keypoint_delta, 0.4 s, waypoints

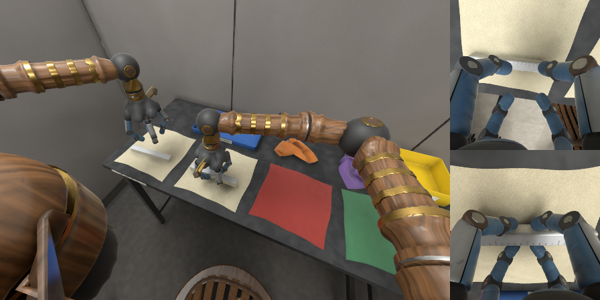R -46 622 416, 0 100 0, -36 0 93, 37, tips 0 -29 177, 27 -2 176, -2 28 177, -28 2 177. L -317 519 552, -2 100 -1, 85 2 53, 64, tips 0 42 179, 42 1 178, 0 -42 179, -42 -1 179. Base. Head 18 48. Camera 657, 0 75 66, 100 0 0

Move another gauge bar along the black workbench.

R501512500494500515505500487t499511494i489512494m512489494r512487494 L500500500504500502496500497t500500499i500500500m500500500r500500500 E499500
